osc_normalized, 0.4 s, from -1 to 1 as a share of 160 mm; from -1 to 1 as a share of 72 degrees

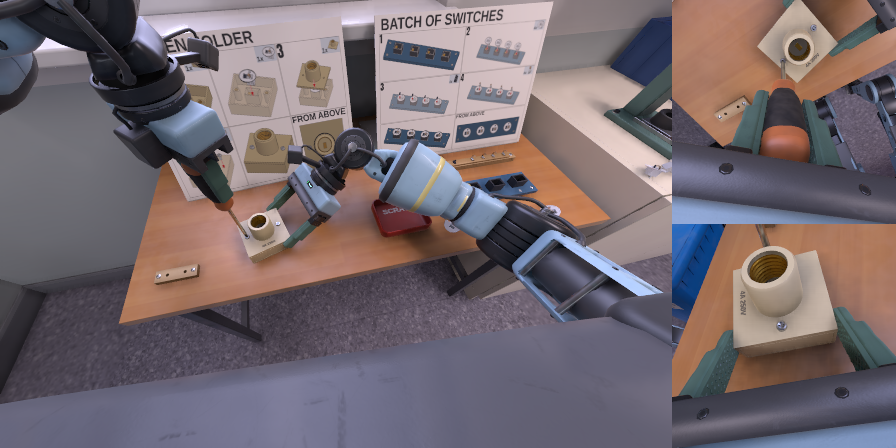R 493 71 27, -31 76 -57, 93 38 0, 86. L 464 136 181, 0 0 -100, -62 -78 0, 29. Camera 224 -9 425, 54 -7 -84, -13 -99 0

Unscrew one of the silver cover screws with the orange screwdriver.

[0.000, 0.000, 0.000, 0.000, 0.000, 0.000, -0.41, 0.008, -0.007, 0.001, 0.001, 0.007, 0.697, 1.00]
